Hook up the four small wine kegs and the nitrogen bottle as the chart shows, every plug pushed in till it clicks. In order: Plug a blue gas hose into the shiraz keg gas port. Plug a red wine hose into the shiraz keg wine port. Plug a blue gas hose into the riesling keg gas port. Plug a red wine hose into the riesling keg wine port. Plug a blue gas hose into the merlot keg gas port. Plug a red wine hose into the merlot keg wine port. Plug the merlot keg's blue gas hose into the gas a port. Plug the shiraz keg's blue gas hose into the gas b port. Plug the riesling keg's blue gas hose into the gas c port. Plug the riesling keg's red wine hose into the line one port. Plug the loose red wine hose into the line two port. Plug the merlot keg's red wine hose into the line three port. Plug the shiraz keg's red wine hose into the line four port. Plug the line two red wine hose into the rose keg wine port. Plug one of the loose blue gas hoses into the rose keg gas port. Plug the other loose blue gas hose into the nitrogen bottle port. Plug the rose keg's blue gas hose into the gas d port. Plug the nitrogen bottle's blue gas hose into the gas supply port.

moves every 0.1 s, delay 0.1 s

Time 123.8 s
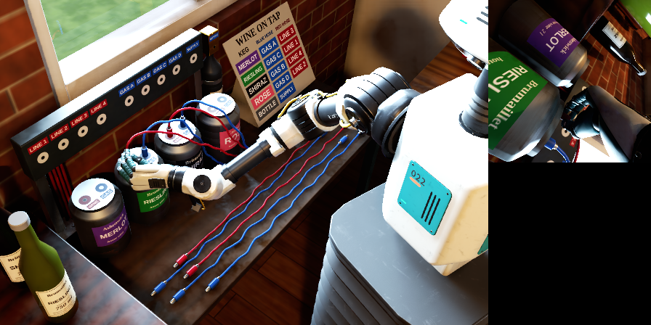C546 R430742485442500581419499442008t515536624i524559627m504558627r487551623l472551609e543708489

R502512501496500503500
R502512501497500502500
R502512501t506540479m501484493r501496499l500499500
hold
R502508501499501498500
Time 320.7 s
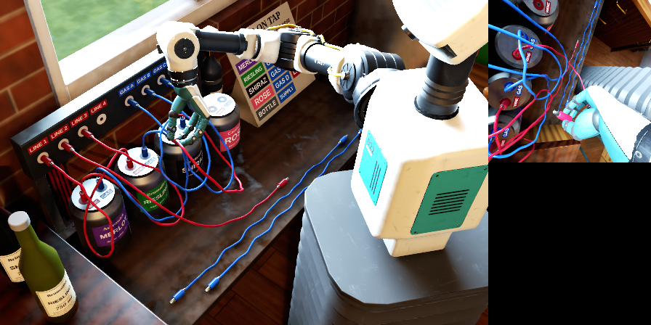C546 R462711475454573449574563523010t514535624i522559627m504561625r487555622l473554609e532681521

hold
hold
hold
R492498505500498503500
R482499510500496506500
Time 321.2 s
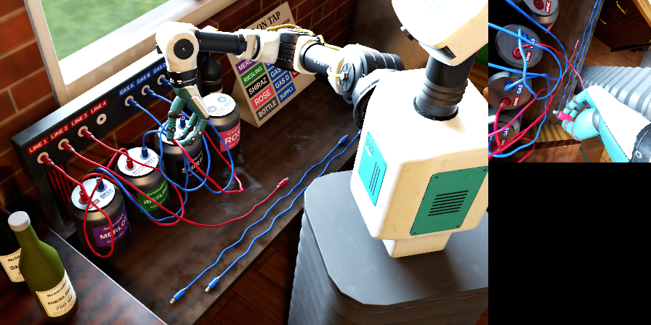C546 R461711476454572449573564523010t514535624i522559627m504561625r487555622l473554609e532681521

R471499517499495509500
R466500520499494511500t503521492i498484494
R462500524499493512500t503520493i498485495
R462501523500493513500t504523492i499483494m500493498
R462504522500494513500t504525490i499482493m500493497
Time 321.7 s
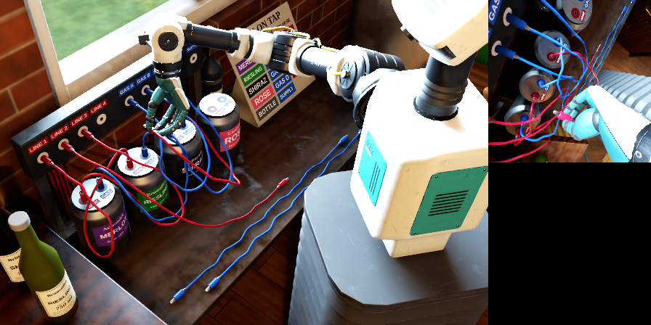C546 R444711487448562442558576530010t514535624i521559627m504560625r487554622l473554609e528683518

R463510520500495513500t505528488i499480492m501492497
R464520519500496512500t505529488
R467527518500496511500
R474526514501497509500r500497499
R482519510501498507500
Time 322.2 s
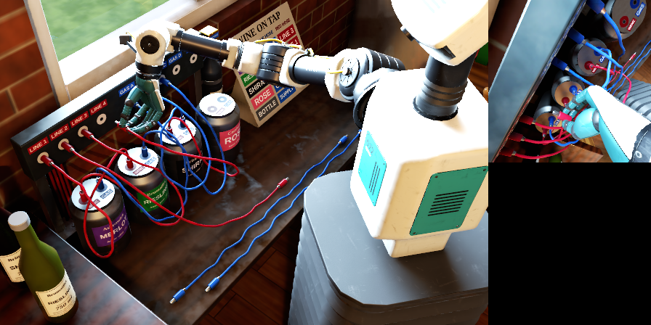C546 R427721496442552437540585533010t514535624i522559627m504561626r487555622l473554609e522688512

R491509505501500504500
R498502502
Rt504522492i498484494m500493497r501496499l500499500
R501498499t503521492
Rr501496498
